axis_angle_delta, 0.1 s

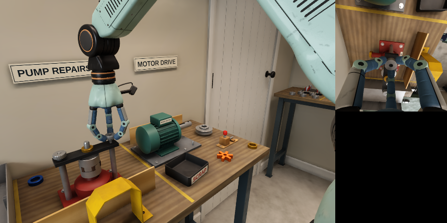R 477 173 158, 0 1 -100, -94 33 0, 24, tips 0 -20 146, 17 10 145, -17 10 146. Base. Camera -28 329 390, 77 -55 -31, -58 -81 -2

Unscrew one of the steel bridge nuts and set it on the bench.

position: 0.0 -0.1 1.4; rotation: 0.27 0.08 -0.96 0.9; gripper: 0.9; thumb: 0.0 1.1 -0.4; index: -1.3 -0.7 -0.7; middle: 1.3 -0.9 -0.7
base: 0.0 0.0 0.0
